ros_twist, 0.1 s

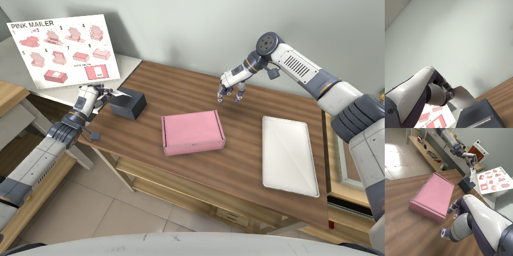R 614 -140 152, -7 0 -100, -7 100 0, 27, tips 15 17 125, 15 76 126, 6 43 75, -10 40 66, -22 39 59. L 642 318 169, 82 -31 -47, -44 17 -88, 0, tips 15 -40 124, 17 -51 126, 6 -43 69, -10 -41 61, -21 -40 55. Base. Head 0 55. Camera 123 0 657, 58 0 -81, 0 -100 0

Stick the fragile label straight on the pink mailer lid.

right_twist: {linear: {x: 0.000, y: 0.000, z: 0.000}, angular: {x: 0.00, y: 0.00, z: 0.00}}
right_gripper: {position: 0.027}
right_thumb: {thumb_x: 0.000, thumb_y: 0.000, thumb_z: 0.000}
right_index: {index_x: 0.000, index_y: 0.000, index_z: 0.000}
right_middle: {middle_x: 0.000, middle_y: 0.000, middle_z: 0.000}
right_ring: {ring_x: 0.000, ring_y: 0.000, ring_z: 0.000}
right_little: {little_x: 0.000, little_y: 0.000, little_z: 0.000}
left_twist: {linear: {x: 0.002, y: 0.000, z: 0.017}, angular: {x: 0.00, y: 0.00, z: 0.00}}
left_gripper: {position: 0.000}
left_thumb: {thumb_x: 0.000, thumb_y: 0.000, thumb_z: 0.000}
left_index: {index_x: 0.000, index_y: 0.000, index_z: 0.000}
left_middle: {middle_x: 0.000, middle_y: 0.000, middle_z: 0.000}
left_ring: {ring_x: 0.000, ring_y: 0.000, ring_z: 0.000}
left_little: {little_x: 0.000, little_y: 0.000, little_z: 0.000}
cmd_vel: {linear: {x: 0.000, y: 0.000}, angular: {z: 0.00}}
head: {pan: 0.00, tilt: 0.00}
